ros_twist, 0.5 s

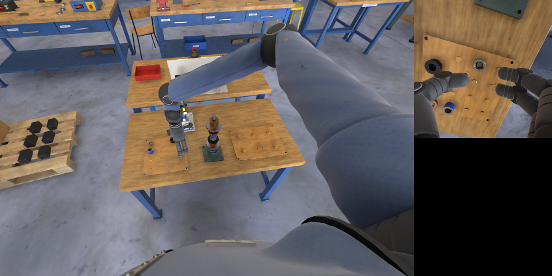R 718 28 110, -1 0 -100, -98 -19 1, 44, tips 0 -34 159, 15 32 160, -15 32 160. Base. Head -11 52. Camera 133 -18 930, 60 -11 -80, -18 -98 0

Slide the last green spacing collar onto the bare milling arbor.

twist: {linear: {x: 0.011, y: 0.027, z: -0.105}, angular: {x: 0.01, y: -0.01, z: -0.08}}
gripper: {position: 0.044}
thumb: {thumb_x: 0.000, thumb_y: 0.000, thumb_z: 0.000}
index: {index_x: 0.000, index_y: 0.000, index_z: 0.000}
middle: {middle_x: 0.000, middle_y: 0.000, middle_z: 0.000}
cmd_vel: {linear: {x: 0.000, y: 0.000}, angular: {z: 0.000}}
head: {pan: 0.00, tilt: 0.00}
